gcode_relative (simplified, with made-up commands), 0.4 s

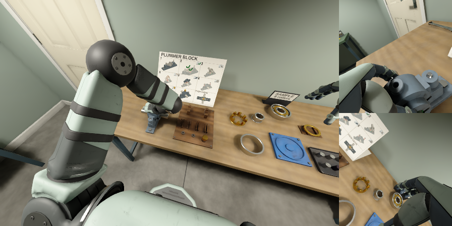R 449 -357 343, 0 0 -100, 100 0 0, 81, tips 13 -10 103, 18 89 104, 3 90 105, -11 90 102. L 516 208 91, 42 -2 -91, -2 -100 2, 63, tips 13 -3 105, 19 -78 105, 5 -78 105, -9 -36 46. Base. Head 14 52. Camera 129 17 597, 60 15 -79, 25 -97 0

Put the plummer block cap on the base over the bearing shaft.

T2 G91 G1 X-0.1 Y0.4 Z-10.4 A0.0 B0.0 C0.0 S47.7
